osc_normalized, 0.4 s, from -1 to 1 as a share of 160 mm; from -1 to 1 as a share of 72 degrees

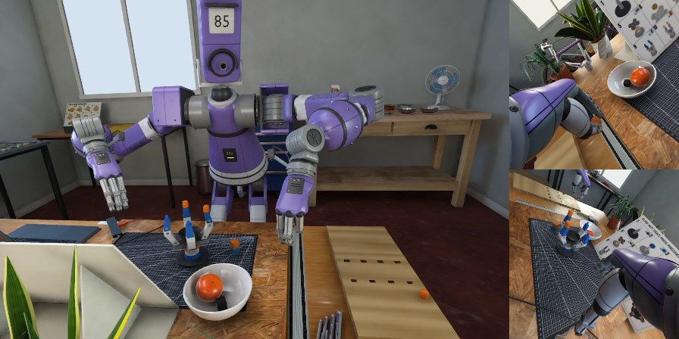R 416 -258 171, 0 -1 -100, 70 71 -1, 96, tips 15 -12 123, 21 106 124, 4 106 125, -13 107 122. L 548 227 140, -2 -1 -100, -97 24 2, 6, tips 14 -34 124, 24 -55 126, 6 -56 125, -10 -42 56. Base. Camera 1081 223 479, -94 -11 -32, -11 99 -4

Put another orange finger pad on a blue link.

[0.000, 0.000, 0.000, 0.000, 0.000, 0.000, -1.00, 0.000, 0.000, 0.000, 0.000, 0.000, 0.000, 0.000, 0.000, 0.000, 0.000, 0.000, 0.000, -0.074, -0.553, 0.143, -0.009, 0.005, -0.078, 1.00, 0.000, 0.000, 0.000, 0.000, 0.000, 0.000, 0.000, 0.000, 0.000, 0.000, 0.000, 0.000, 0.000, 0.000, 0.000]
